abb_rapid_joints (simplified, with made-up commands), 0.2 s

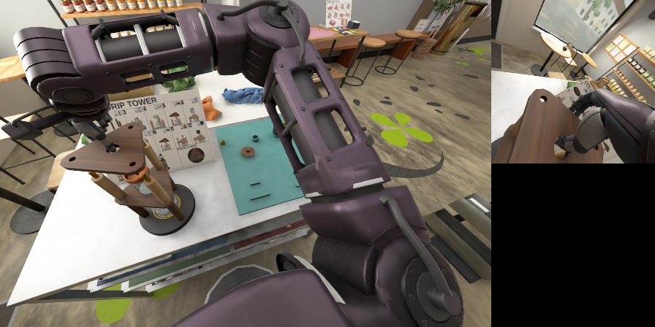R joints 114 12 -95 98 77 -67 65, 494 120 1142, 6 3 -100, 88 47 6, 40, tips 13 14 105, 20 66 105, 6 67 105, -8 35 47, -18 35 43. Torso joints 681. Base. Head -28 52. Camera 118 -36 1396, 55 -29 -78, -46 -89 0
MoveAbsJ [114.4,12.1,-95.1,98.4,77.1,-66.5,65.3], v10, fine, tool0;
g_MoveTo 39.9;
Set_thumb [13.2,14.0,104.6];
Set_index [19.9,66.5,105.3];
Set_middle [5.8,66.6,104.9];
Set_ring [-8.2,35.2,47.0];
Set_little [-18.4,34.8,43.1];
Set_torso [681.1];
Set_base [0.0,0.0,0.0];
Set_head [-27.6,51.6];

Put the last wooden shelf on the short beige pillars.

MoveAbsJ [113.5,12.0,-96.1,99.3,75.8,-66.7,66.0], v60, fine, tool0;
g_MoveTo 24.9;
Set_thumb [13.9,28.4,102.2];
Set_index [19.6,57.9,104.3];
Set_middle [5.5,60.1,103.6];
Set_ring [-8.2,35.3,46.7];
Set_little [-18.1,34.8,43.2];
